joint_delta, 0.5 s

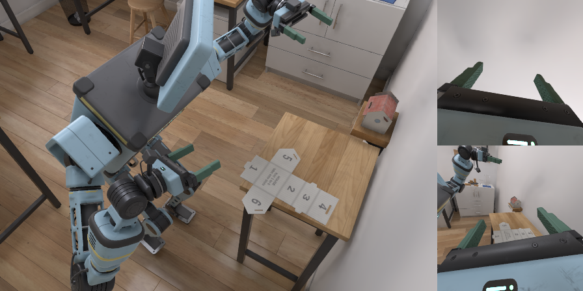R joints 80 40 -7 138 -84 61 -17, 398 -108 333, 29 96 -7, 89 -24 39, 110. L joints 58 81 35 128 82 -64 -157, 445 395 449, 97 -24 -7, 25 96 10, 110. Torso joints 307. Base. Camera 714 -482 1006, -35 50 -79, 82 58 0

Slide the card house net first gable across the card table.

R499501502500501500499500 L500502499501500501502500 B514565549
